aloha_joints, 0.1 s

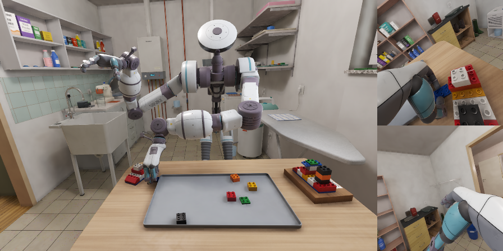R joints 22 59 46 136 -138 78 -99, 567 -547 495, 82 20 -54, 45 -80 39, 119, tips 21 -14 152, 30 130 154, 6 130 155. L joints 93 -4 -92 81 30 -85 89, 688 -319 1, 3 0 -100, -100 0 -3, 13, tips 24 -34 134, 26 -80 136, 9 -55 89. Torso joints 468. Camera 1380 -53 482, -95 -12 -29, -11 99 -5
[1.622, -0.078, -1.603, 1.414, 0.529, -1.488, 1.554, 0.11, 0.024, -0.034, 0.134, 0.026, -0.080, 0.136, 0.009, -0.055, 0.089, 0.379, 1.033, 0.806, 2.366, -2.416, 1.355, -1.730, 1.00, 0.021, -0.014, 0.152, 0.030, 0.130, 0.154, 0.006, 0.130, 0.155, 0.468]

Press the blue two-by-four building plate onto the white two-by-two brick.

[1.622, -0.081, -1.603, 1.410, 0.530, -1.489, 1.554, 0.00, 0.024, -0.039, 0.132, 0.027, -0.073, 0.133, 0.009, -0.055, 0.087, 0.379, 1.033, 0.805, 2.366, -2.416, 1.354, -1.730, 1.00, 0.021, -0.014, 0.152, 0.030, 0.130, 0.154, 0.006, 0.130, 0.155, 0.468]
